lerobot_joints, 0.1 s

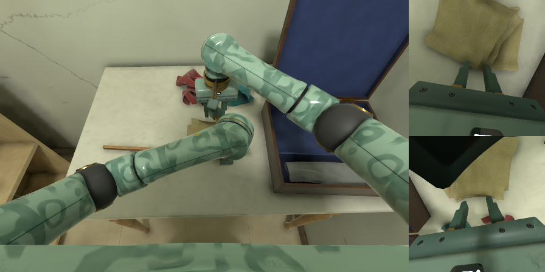R joints 64 7 -63 72 95 -122 -88, 520 -32 85, 0 0 -100, -8 100 0, 39. L joints 43 1 -70 96 64 -129 123, 400 -48 38, 31 3 -95, 8 -100 0, 30. Torso joints 344. Base. Head 0 58. Camera 133 0 566, 53 0 -85, 0 -100 0
{"right_j1.pos": 64.4, "right_j2.pos": 6.6, "right_j3.pos": -62.7, "right_j4.pos": 71.6, "right_j5.pos": 94.6, "right_j6.pos": -122.4, "right_j7.pos": -88.3, "right_grip.pos": 36, "left_j1.pos": 43.0, "left_j2.pos": 0.8, "left_j3.pos": -69.7, "left_j4.pos": 96.3, "left_j5.pos": 64.0, "left_j6.pos": -129.3, "left_j7.pos": 123.1, "left_grip.pos": 27, "t1.pos": 344.0, "forward.pos": 0.0, "left.pos": 0.0, "turn_left.pos": 0.0, "pan.pos": 0.0, "tilt.pos": 58.0}

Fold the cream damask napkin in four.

{"right_j1.pos": 64.4, "right_j2.pos": 6.5, "right_j3.pos": -62.7, "right_j4.pos": 71.3, "right_j5.pos": 94.4, "right_j6.pos": -122.2, "right_j7.pos": -88.6, "right_grip.pos": 32, "left_j1.pos": 43.0, "left_j2.pos": 0.2, "left_j3.pos": -66.6, "left_j4.pos": 100.0, "left_j5.pos": 70.0, "left_j6.pos": -138.3, "left_j7.pos": 127.6, "left_grip.pos": 27, "t1.pos": 344.0, "forward.pos": 0.0, "left.pos": 0.1, "turn_left.pos": 0.0, "pan.pos": 0.1, "tilt.pos": 58.0}
